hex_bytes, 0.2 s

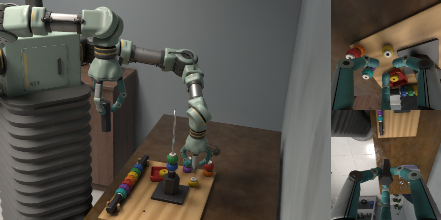R -149 461 1129, 0 100 0, 67 0 -75, 21, tips 0 -19 146, 17 9 146, -16 9 147. L 152 826 1450, 2 99 15, -15 15 -98, 33, tips 0 25 133, 21 -12 133, -21 -12 133. Base. Camera 925, 2 38 93, 100 -5 0

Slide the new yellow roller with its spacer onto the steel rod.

800800800800800800F5C8008008008008008008008008007FB81A89D80C7F3788C53800800800800800800800800800800800800
